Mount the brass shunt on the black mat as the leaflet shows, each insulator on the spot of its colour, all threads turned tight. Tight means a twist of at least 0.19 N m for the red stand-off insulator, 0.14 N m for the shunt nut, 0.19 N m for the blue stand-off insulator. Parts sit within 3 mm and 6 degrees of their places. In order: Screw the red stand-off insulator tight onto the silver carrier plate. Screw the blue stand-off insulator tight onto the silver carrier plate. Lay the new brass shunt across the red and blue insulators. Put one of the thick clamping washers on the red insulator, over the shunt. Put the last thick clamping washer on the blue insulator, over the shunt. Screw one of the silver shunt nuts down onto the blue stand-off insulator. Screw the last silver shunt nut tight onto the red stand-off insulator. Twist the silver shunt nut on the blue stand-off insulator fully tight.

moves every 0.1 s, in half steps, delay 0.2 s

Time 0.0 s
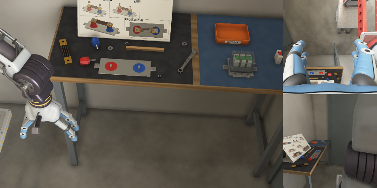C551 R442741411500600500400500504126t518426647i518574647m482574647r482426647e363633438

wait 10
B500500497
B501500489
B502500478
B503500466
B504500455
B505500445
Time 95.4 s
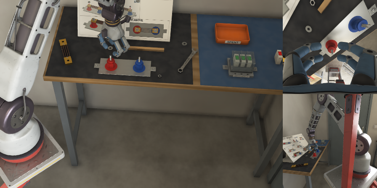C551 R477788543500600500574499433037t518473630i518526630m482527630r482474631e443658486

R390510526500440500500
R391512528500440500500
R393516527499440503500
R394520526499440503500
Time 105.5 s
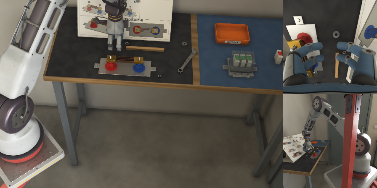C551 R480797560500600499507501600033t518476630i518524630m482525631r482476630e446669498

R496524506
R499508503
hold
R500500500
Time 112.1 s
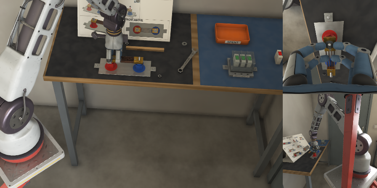C551 R481795537500600500507500600016t518483631i518516630m482510628r482490628e446660486

Rt500496500i500505500m500509502r500491502
Rm500506501r500494501
hold
hold
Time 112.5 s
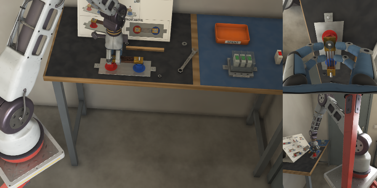C551 R481795537500600500507500600027t518478631i518521631m482519630r482481630e446660486

hold
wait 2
R513490504500524500500t500498500i500502500m500503500r500498500
R529478510500550500500
R554476518500578500500m500502500r500498500
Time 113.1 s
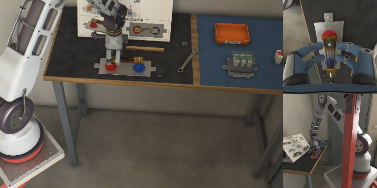C551 R481795537500600500507500600028t518478631i518522631m482521630r482479630e446660486

R569480522500598500500
R581488524500608500500
R582490526499608498500
R582494526499608498500
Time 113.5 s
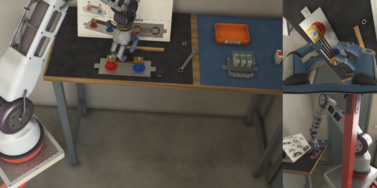C551 R491791540500600500555500584032t518476631i518524631m482524630r482476630e450661486

R582496526502608499500
R584498525502608499500
R582502526500608500500
R581502524499610498500
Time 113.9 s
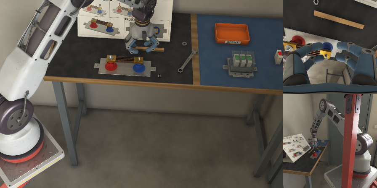C551 R510789546499600500599501512032t518476631i518524631m482524630r482476630e459669488

R581506524499610498500
R584508525501608497500
R584510525502608499500
R582512526502610499500
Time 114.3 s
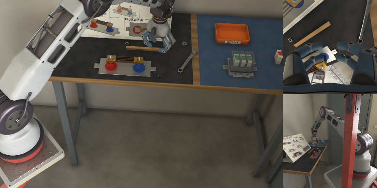C551 R527789551499600500579500439032t518476631i518524631m482524630r482476630e468680491

R580518525499608498500
R570524523499598498500
R558526518501586497500
R542526513502568499500
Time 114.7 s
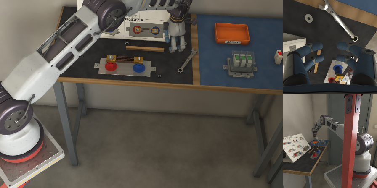C551 R544793556499600499515500401032t518476631i518524631m482524630r482476630e477696494

R524526508500548500500
R511518504500526500500
hold
hold
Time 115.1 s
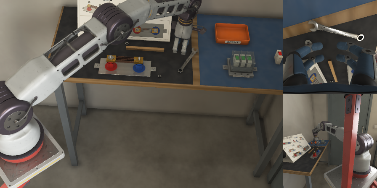C551 R551798558499600500471500404032t518476631i518524631m482524630r482476630e483712496

hold
hold
B503503500
B511512500
B522524500
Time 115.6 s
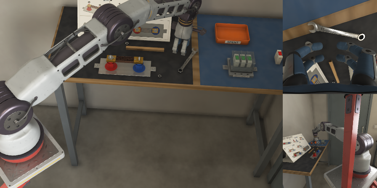C551 R551798558499600500470500405032t518476631i518524631m482524630r482476630e483713496

B528531501
B527530501
B519520500
hold
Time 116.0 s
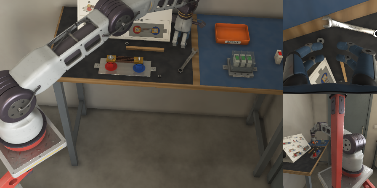C551 R552798571499600500470500405032t518476631i518524631m482524630r482476630e484713507

hold
hold
hold
hold
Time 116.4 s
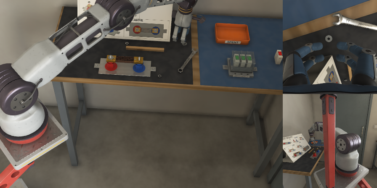C551 R552798576500600500470500405032t518476631i518524631m482524630r482476630e484713514

hold
R502532504
R504558507
R503560505
R501532502
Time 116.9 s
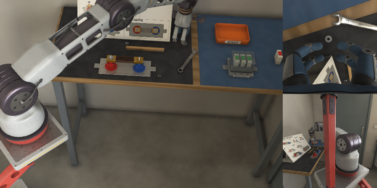C551 R552800576500600500470500405032t518476631i518524631m482524630r482476630e484714514

R500518500
R500512500
R500506500
R500504500
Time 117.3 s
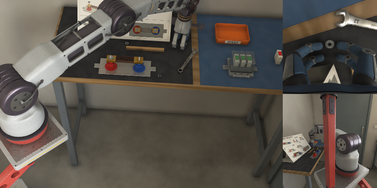C551 R553809576499600500470500405032t518476631i518524631m482524630r482476630e485721515

R500504500t500504500i500497500m500497500r500503500
Rt500506500i500493500m500493500r500507500
Ri500490500m500490500r500510500
Ri500495500m500495500r500504500
Ri500495500m500495500r500505500
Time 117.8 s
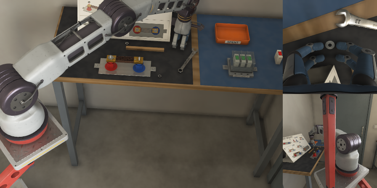C551 R553809577500600500470500405026t518479630i518522630m482521630r482479630e485721515

Rt500497500i500499500m500499500r500501500
Rt500499500i500496499m500497499r500503499
Rt500501499i500496498m500496498r500503498
Rt500504499i500494498m500495498r500505498
hold
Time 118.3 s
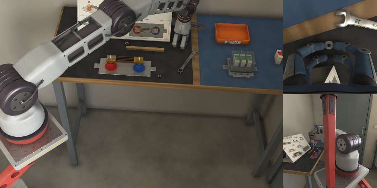C551 R553809576500600500470500405019t518480630i518515630m482514630r482486630e485721515

Rm500497499r500504499
R500504500500500500500i500494498m500498500r500502500
hold
hold
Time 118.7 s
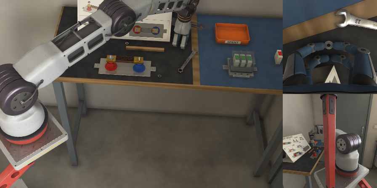C551 R553809577500600500470500405017t518481630i518514630m482510628r482490628e485721515

R499500498
R499496498
R499488498
R500476500
R500442500t500506498i500494498m500498500r500502500
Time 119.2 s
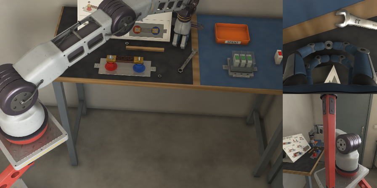C551 R553809576500600500470500405016t518481630i518514630m482508628r482491628e485721515

R497410499
R486392489
R471400477
R451412460t500503498i500494497m500501500r500500501
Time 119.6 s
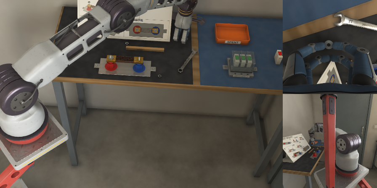C551 R553798576500600500470500405015t518483631i518514631m482507628r482492628e484714514

R437428449t500503499i500495498m500502501r500499501
R424444442t500502499r500498501
R420456437i500496498m500502501
R415470433
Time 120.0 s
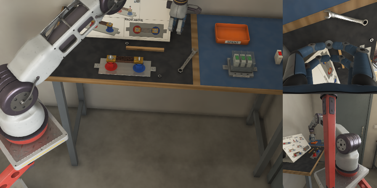C551 R544780569500600500470501405015t518483631i518514631m482508629r482492629e476688508

R413484429i500497499r500499501
R412498430
R412508432m500501501
R415524433t500501500r500499500
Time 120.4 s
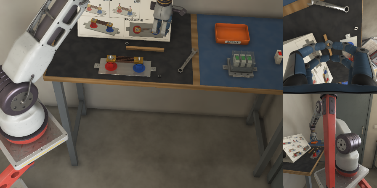C551 R526773556500600501470501405015t518483631i518514631m482510630r482491630e464667498

R421540436
R437554449
R453560463
R474558479
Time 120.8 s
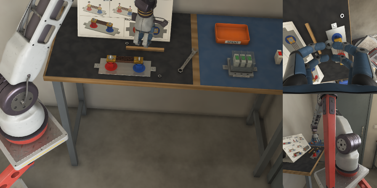C551 R509777542500600500470501405015t518482631i518513631m482510630r482490630e455655491

R487546491t500502499
R496528497
hold
hold
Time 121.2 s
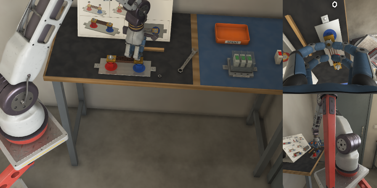C551 R502789537500600500470500405015t518482631i518513631m482510630r482490630e456657492

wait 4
R499502498
R499504498
R499506498
R500506500
